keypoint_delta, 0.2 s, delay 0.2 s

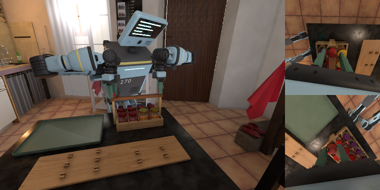R -169 237 681, -1 100 1, 27 -1 96, 34. L 103 235 741, 1 100 -1, 1 -1 -100, 43. Base. Camera 1172, 0 33 94, 100 1 0

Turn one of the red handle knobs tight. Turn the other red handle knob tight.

R500500501510501531490501466 L500500500499501543500500457 B500500500
